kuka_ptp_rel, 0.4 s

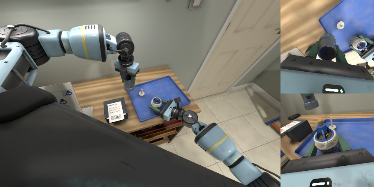R joints 55 20 -67 80 -68 21 -74, 495 87 48, 27 93 -25, 96 -27 0, 60. L joints 111 46 -101 99 -89 82 52, 497 251 167, -1 1 -100, -1 -100 -1, 48. Torso joints 471. Base. Head 23 52. Camera 139 30 585, 57 24 -78, 39 -92 0

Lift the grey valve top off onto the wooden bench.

R: PTP_REL {A1 -0.11, A2 -0.08, A3 0.09, A4 -0.15, A5 0.07, A6 0.09, A7 -0.16}
R: GRIP(49.8)
L: PTP_REL {A1 -1.52, A2 8.39, A3 -2.26, A4 -2.90, A5 -1.36, A6 -3.22, A7 -37.09}
L: GRIP(38.3)
